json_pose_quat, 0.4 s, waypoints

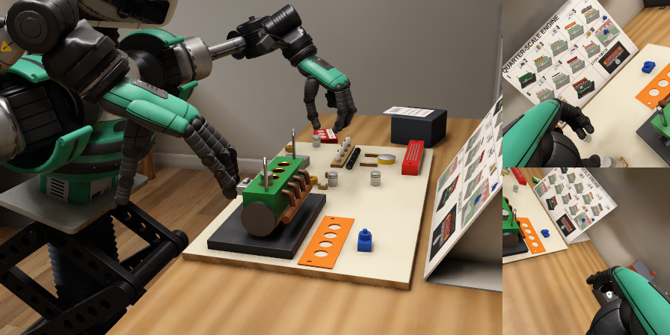R 459 -398 1028, 0 1 -100, 87 50 1, 96, tips 15 -12 123, 21 106 124, 4 106 125, -13 107 122, -28 104 102. L 502 147 956, -1 0 -100, -98 18 1, 29, tips 15 -25 124, 24 -69 125, 6 -69 125, -10 -40 66, -21 -39 59. Base. Camera 758 -907 1256, -35 87 -34, 93 36 -6
{"right": {"position": [0.459, -0.398, 1.028], "rotation": [0.000, 0.501, 0.865, 0.004], "gripper": 0.096, "thumb": [0.015, -0.012, 0.123], "index": [0.021, 0.106, 0.124], "middle": [0.004, 0.106, 0.125], "ring": [-0.013, 0.107, 0.122], "little": [-0.028, 0.104, 0.102]}, "left": {"position": [0.502, 0.147, 0.956], "rotation": [0.001, 0.641, -0.767, -0.003], "gripper": 0.029, "thumb": [0.015, -0.025, 0.124], "index": [0.024, -0.069, 0.125], "middle": [0.006, -0.069, 0.125], "ring": [-0.010, -0.040, 0.066], "little": [-0.021, -0.039, 0.059]}, "base": [0.000, 0.000, 0.000]}

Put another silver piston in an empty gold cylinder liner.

{"left": {"position": [0.507, 0.174, 0.876], "rotation": [0.002, 0.641, -0.768, -0.004], "gripper": 0.030, "index": [0.023, -0.069, 0.125], "ring": [-0.010, -0.041, 0.066]}}
